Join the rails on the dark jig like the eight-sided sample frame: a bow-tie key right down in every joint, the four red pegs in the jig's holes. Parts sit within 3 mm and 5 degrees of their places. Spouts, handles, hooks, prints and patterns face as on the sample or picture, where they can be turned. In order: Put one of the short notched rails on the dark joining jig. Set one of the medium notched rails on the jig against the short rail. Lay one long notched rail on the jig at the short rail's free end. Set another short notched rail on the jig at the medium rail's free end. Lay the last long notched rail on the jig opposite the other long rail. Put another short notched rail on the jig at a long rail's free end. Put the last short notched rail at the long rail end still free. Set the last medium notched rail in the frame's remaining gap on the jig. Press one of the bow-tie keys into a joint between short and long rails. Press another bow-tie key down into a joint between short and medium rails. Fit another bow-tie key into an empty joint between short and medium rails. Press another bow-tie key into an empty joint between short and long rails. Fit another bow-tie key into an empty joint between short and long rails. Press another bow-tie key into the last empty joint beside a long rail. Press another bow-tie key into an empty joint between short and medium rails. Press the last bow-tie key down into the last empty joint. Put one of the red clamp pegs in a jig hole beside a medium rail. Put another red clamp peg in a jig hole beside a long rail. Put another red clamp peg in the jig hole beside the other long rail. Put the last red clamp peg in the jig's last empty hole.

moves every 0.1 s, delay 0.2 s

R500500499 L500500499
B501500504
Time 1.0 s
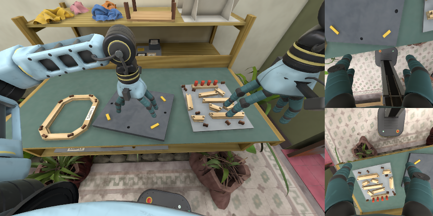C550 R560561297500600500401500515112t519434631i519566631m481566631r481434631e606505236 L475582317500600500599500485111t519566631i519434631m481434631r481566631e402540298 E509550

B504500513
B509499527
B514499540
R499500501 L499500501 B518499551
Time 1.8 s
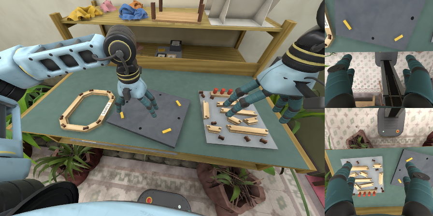C550 R560561298500600500401500515112t519434631i519566631m481566631r481434631e606505236 L475583317500600500599500485111t519566631i519434631m481434631r481566631e402540298 E509550

B525500575
B524500572
B522499567
B520499559
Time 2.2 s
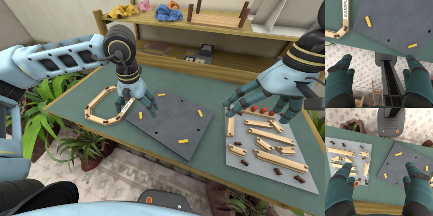C550 R560561297500600500401500515112t519434631i519566631m481566631r481434631e606505236 L475582317500600500599500485111t519566631i519434631m481434631r481566631e402540298 E509550

B517499550
B513500539
B509500526
B504500512
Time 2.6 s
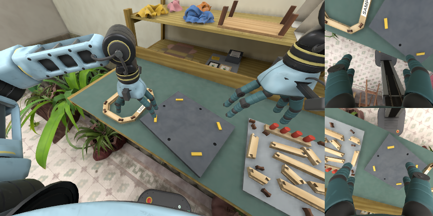C550 R560561297500600500401500515112t519434631i519566631m481566631r481434631e606505235 L475582316500600500599500485111t519566631i519434631m481434631r481566631e402539297 E509550

R500499498
hold
hold
hold
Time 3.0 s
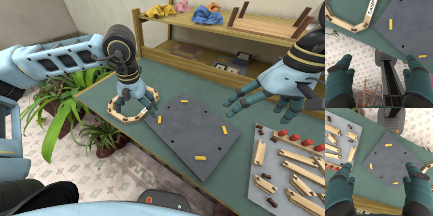C550 R560561297500600500401500515112t519434631i519566631m481566631r481434631e606505236 L475582317500600500599500485111t519566631i519434631m481434631r481566631e402540298 E509550

hold
hold
hold
hold
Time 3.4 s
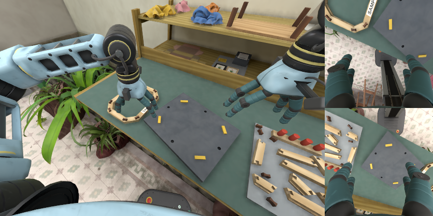C550 R560561297500600500401500515112t519434631i519566631m481566631r481434631e606505236 L475583317500600500599500485111t519566631i519434631m481434631r481566631e402540298 E509550

E496500
E477501
E446502
E412503
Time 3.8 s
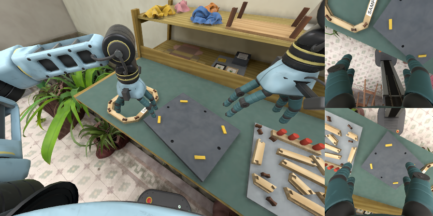C550 R558561299500600500401500513112t519434631i519566631m481566631r481434631e606505239 L473582316500600500599500487111t519566631i519434631m481434631r481566631e400540295 E508550

E385504
E373505
E377505
E398504
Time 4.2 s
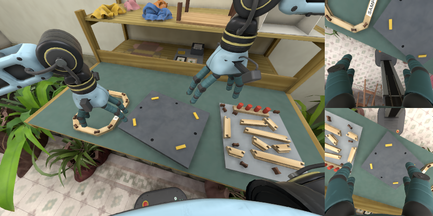C551 R524560318500600500405500470112t519434631i519566631m481566631r481434631e592505283 L439582298500600500595500530111t519566631i519434631m481434631r481566631e382539248 E483551

E432503
hold
hold
hold
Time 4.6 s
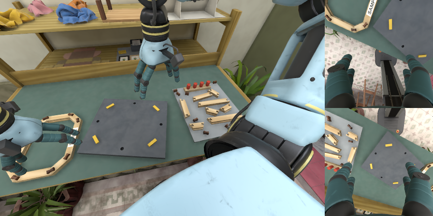C552 R492560321500600500421500438112t519434631i519566631m481566631r481434631e568504313 L419582272500600500579500562111t519566631i519434631m481434631r481566631e383539206 E462552

hold
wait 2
R501504499t500502500i500498500m500498500r500502500
R501509499t500512500i500488500m500488500r500512500
hold
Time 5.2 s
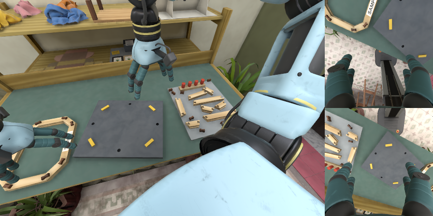C552 R490560321500600500422500437112t519434631i519566631m481566631r481434631e566504314 L418582271500600500578500563111t519566631i519434631m481434631r481566631e383539204 E461552

Rt500511500i500489500m500489500r500511500
R500501499t500511499i500490499m500490499r500510499
Rt500511500i500489500m500489500r500511500
Rt500511500i500489500m500489500r500511500
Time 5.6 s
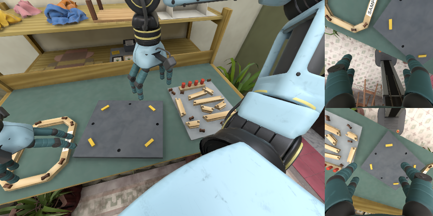C552 R490562321500600500422500437089t519448631i519553632m481553632r481447632e566505314 L418582271500600500578500563111t519566631i519434631m481434631r481566631e383539204 E461552

Rt500512500i500488500m500488500r500512500
Rt500512500i500489500m500489500r500511500
Rt500512500i500489500m500489500r500511500
R502499498t500507500i500488500m500488500r500512500
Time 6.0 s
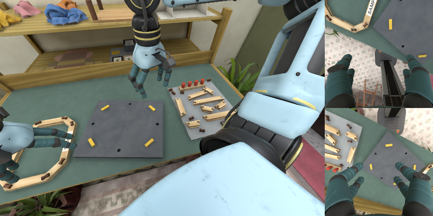C552 R490563321500600500422500437061t519463631i519540631m481540631r481460631e566505314 L418582271500600500578500563111t519566631i519434631m481434631r481566631e383539204 E461552

Rt500505500i500495500m500495500r500505500
Rt500504500i500494500m500494500r500506500
Rt500504499i500495499m500495499r500505499
Rt500509497i500485496m500485496r500515496
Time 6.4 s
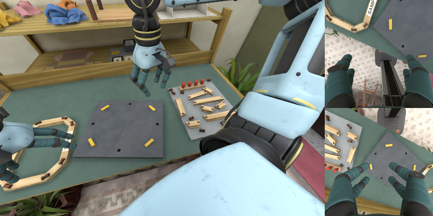C552 R490562321500600500422500437041t519473631i519529632m481529632r481471632e567505314 L418582271500600500578500563111t519566631i519434631m481434631r481566631e383539204 E461552

Rt500501500i500498500m500498500r500502500
Rt500498501
R501499500
R503499503501500500500
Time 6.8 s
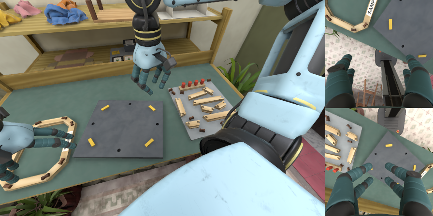C552 R490562321500600500422500437027t519478630i519521630m481521630r481479630e567505314 L418582271500600500578500563111t519566631i519434631m481434631r481566631e383539204 E461552

R508500510502500500500t500499500e504500497
R514500519504500500500e509499494
R522500528505500500500e514499490
R530500536507499499500e519500487
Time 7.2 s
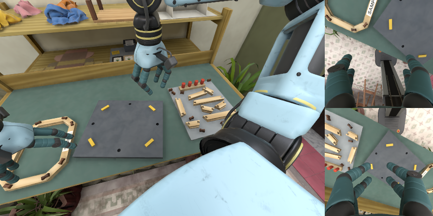C552 R492562323500600501422501437033t519475631i519525631m481525631r481475631e569505313 L418582271500600500578500563111t519566631i519434631m481434631r481566631e383539204 E461552

R539501542507499499500e523502484
R547502546508499499500e526504482
R556504547508498498500e530507480
R564507546507497497500e532511478
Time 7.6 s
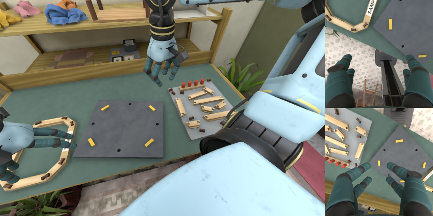C552 R502563336500600508423505437034t519475631i519525631m481525631r481475631e577506308 L418582271500600500578500563111t519566631i519434631m481434631r481566631e383539204 E461552

R571512542506495497500e533516478
R575518536504494497500e533519477
R575526529502492496500e532523479
R573534521500491496500e530528482
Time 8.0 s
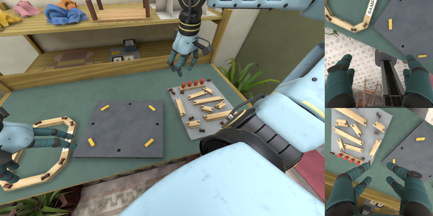C552 R523566352501599515426510434034t519475631i519525631m481525631r481475631e589512301 L418582271500600500578500563111t519566631i519434631m481434631r481566631e383539204 E461552

R567541514498488496500e527531485
R559547507496486497500e524533488
R549551501495484497500e521535491
R540552496494483498500e518535493
